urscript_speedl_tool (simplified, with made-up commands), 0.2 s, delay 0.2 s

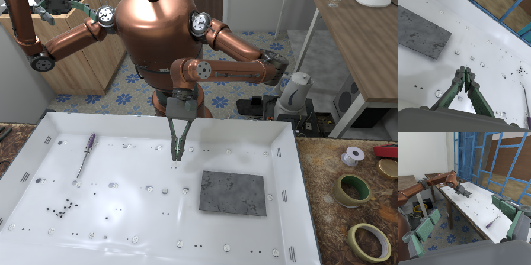R -431 334 738, 70 24 -67, -59 -32 -74, 138. L -101 601 362, -15 71 -69, -98 -21 -1, 2. Camera 682, -4 80 60, 100 5 0

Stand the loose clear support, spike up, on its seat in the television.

right: speedl(in_tool([0.000, 0.000, 0.000, 0.00, 0.00, 0.00]), a=5)
right: rq_move(0)
left: speedl(in_tool([-0.032, 0.019, 0.015, 0.10, -0.04, 0.21]), a=5)
left: rq_move(254)
